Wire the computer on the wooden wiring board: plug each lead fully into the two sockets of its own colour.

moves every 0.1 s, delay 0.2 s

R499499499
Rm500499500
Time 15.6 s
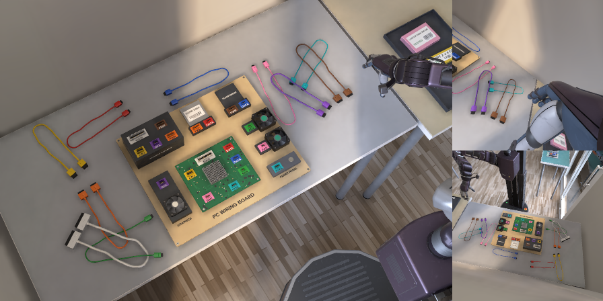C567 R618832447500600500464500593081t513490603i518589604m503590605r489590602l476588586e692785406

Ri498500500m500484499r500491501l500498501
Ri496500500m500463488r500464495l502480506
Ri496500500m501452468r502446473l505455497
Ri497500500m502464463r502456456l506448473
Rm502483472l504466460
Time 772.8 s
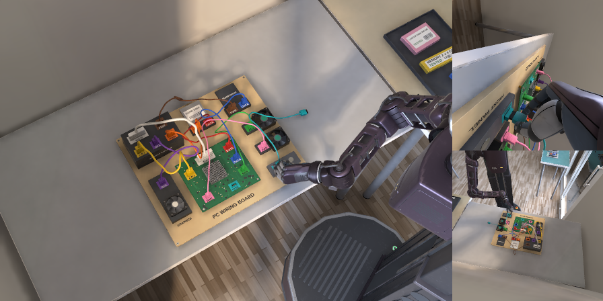C567 R556884403455551573416503446006t515526604i514552606m506538553r492536547l482536543e641851432

hold
hold
hold
hold
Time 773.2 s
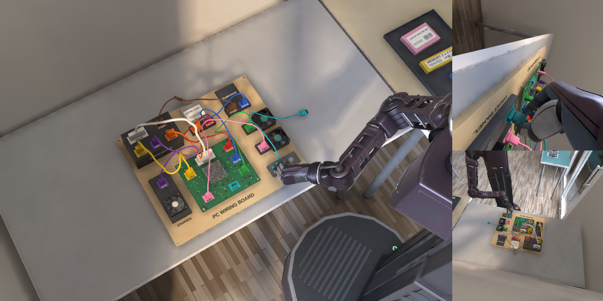C567 R556885403455551573416503446006t515526604i514552606m506538553r492536547l482536543e641851432

R499501500
hold
Rt502510498i501490497
hold
hold
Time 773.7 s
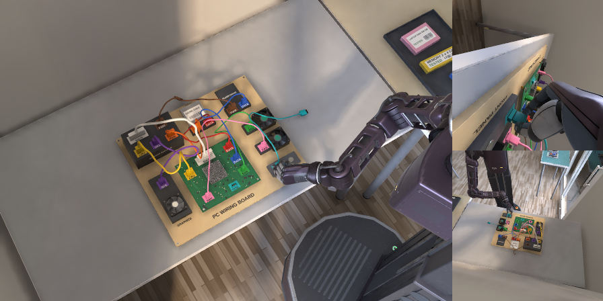C567 R556885403455551573416503446006t515526604i513552606m506538553r492536547l482536543e641851432

R500501500497500501500t502515495i502486495
R501502501494500502500t503521491i504480491
R501503501493500503500t503525489i504476489
R501504501493500503500t504527488i506473487
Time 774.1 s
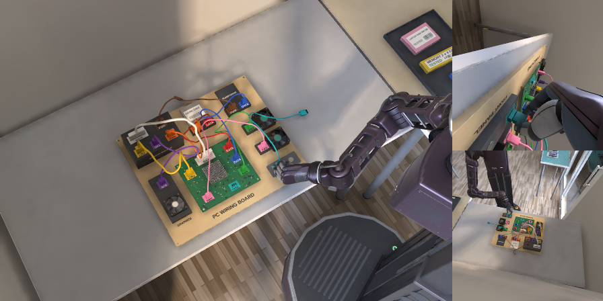C567 R557885403454554571416500446006t515527604i513551605m506538553r492536547l482536543e642851433

R501504501492499502500t504530486i506471485
R501505501492499502500t505532483i507468481
R500506502492499502500
R501507503492500502500e506497505
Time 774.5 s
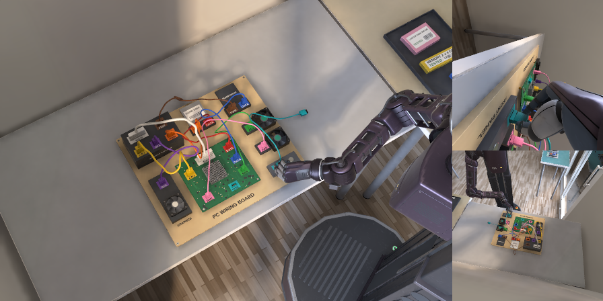C567 R557886403451559564417490445005t514528604i513551605m506538553r492536547l482536543e645850434

R501507503492500502500t507531484i507468482
R501508503493499502500
hold
hold
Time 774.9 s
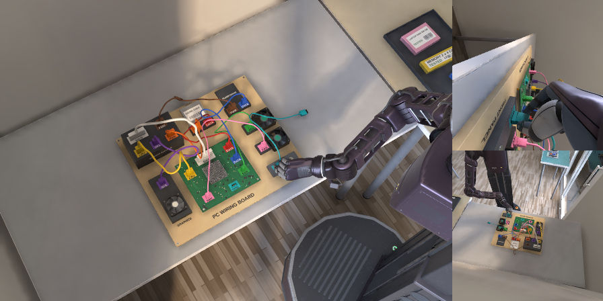C567 R557886404448563558418482446004t512529603i513553605m506538553r492536547l482536543e647849436

hold
hold
R499508501500500498500
R499509501t510529485
hold
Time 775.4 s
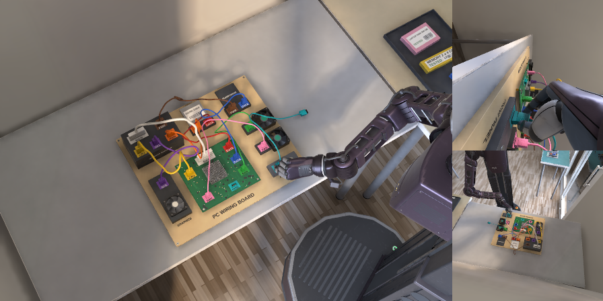C567 R557886404447563556418480446003t512530603i513553606m506538553r492536547l482536543e648849437

R499509502500501498500
Rt506529485i507465481
R500508502500500498500
hold
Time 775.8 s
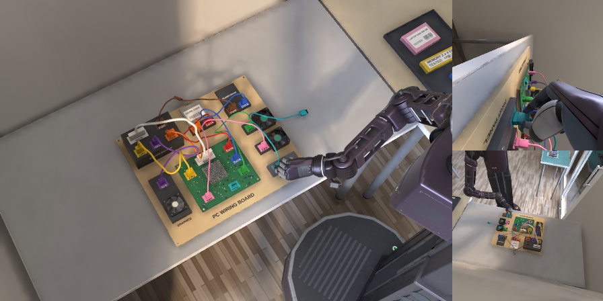C567 R557887404448563557418480446003t510530603i513554606m506538553r492536547l482536543e647849436

R500508502
R500509502
R499509502500500499500
R499505500505500497500
R498501499511501493500
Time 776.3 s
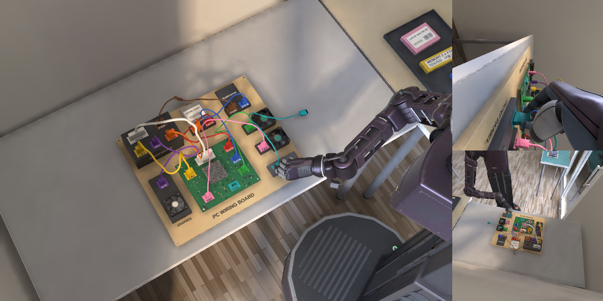C567 R557887404447563557418480446002t508531602i512554606m506538553r492536547l482536543e648849436

R496498498514501492500
R496496497513501493500
R497497498509501496500
Rt503531483i506468482
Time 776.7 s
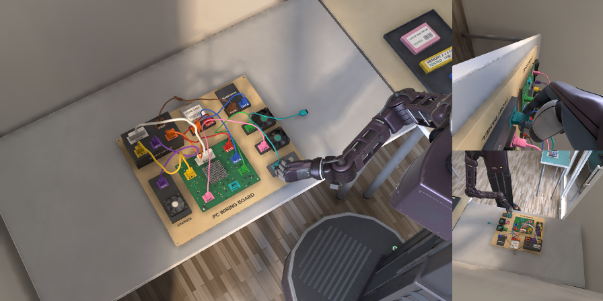C567 R557886403452558566417494445003t512529603i513552606m506538553r492536547l482536543e643850434

hold
hold
R500500499
hold
Rt501532482
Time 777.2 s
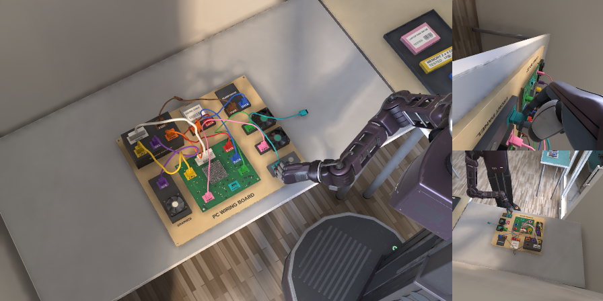C567 R557886403454556569416499445004t513528604i514552606m506538553r492536547l482536543e642850433

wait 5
Rt500524489i504476489
Rt500507498i501493498
Rt500499500i500501500
Rt500497500i500503500
Rt500495500i500505500
Rt500488500i500511499m500499504r500500503l500500502
Ri499508499m500500505l500499503
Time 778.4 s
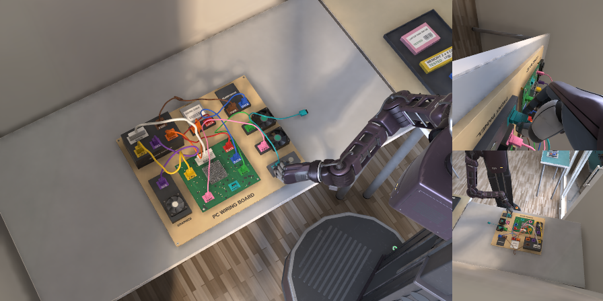C567 R557886403454556569416499445008t513526604i513554606m506538553r492536547l482536543e642850433

Rt500494500m500500505r500497504l501498505
Rm500500505r500498505l500499503
Rr500500503
R501499497i500499500m499499504r500501503l500500501
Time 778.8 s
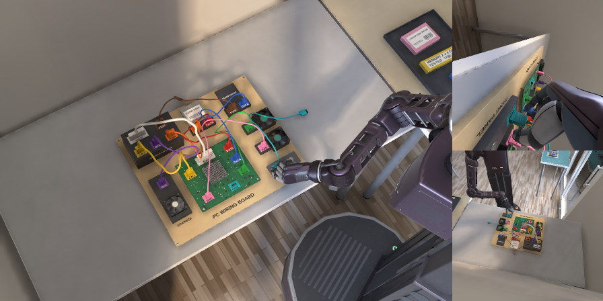C567 R557886403454556569416499445022t512516604i512563605m506538558r492534551l482534547e642850433

R505495490r500500502l500500501
R509489483
R511478481l500500501e507508488
R509470484e510510485
